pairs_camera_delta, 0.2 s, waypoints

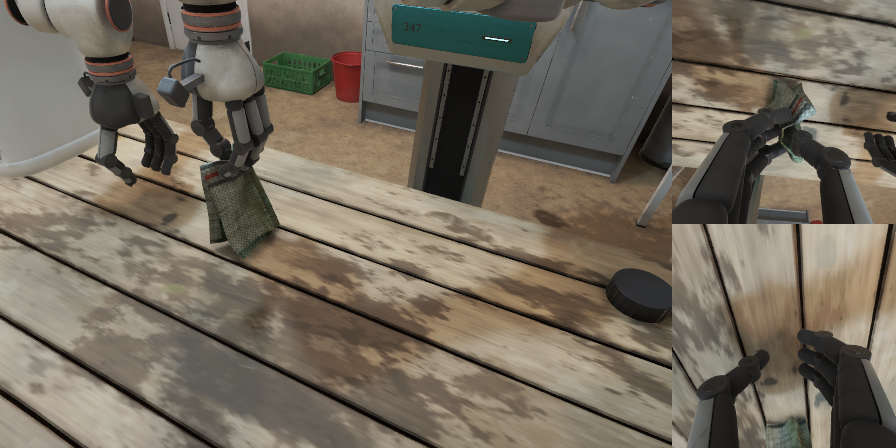R -312 -90 672, -2 78 62, 50 -53 68, 32, tips 0 -26 145, 23 24 147, 0 24 146, -23 24 147. L -131 -85 533, -2 78 62, -92 -26 30, 1, tips 0 7 145, 23 -2 145, 0 -11 148, -23 -2 145. Base. Camera 402, 2 -78 -62

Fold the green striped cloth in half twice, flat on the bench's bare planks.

R: position x=+0 y=+0 z=+0 grip=+1 thumb thumb_x=+0 thumb_y=+0 thumb_z=+0 index index_x=+0 index_y=+1 index_z=+0 middle middle_x=+0 middle_y=+0 middle_z=+0 ring ring_x=+0 ring_y=+0 ring_z=+0 | L: position x=+0 y=-9 z=-7 rotation rx=+0.1 ry=+0.1 rz=+0.0 grip=-1 thumb thumb_x=+0 thumb_y=-6 thumb_z=-3 index index_x=+0 index_y=+1 index_z=-1 middle middle_x=+0 middle_y=+7 middle_z=-2 ring ring_x=+0 ring_y=+1 ring_z=+0 | base forward=+0 left=+0 turn_left=+0.0
